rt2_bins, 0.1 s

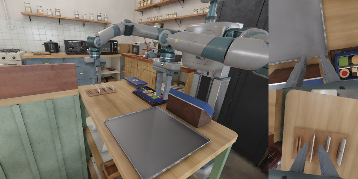R 755 -259 67, 0 0 -100, -100 -4 0, 30. L 538 158 100, 0 0 -100, 4 -100 0, 39. Base. Camera 950 603 345, -47 -81 -35, -87 48 5

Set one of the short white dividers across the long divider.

0 128 128 128 128 128 128 195 124 147 130 128 128 128 177 128 128 128
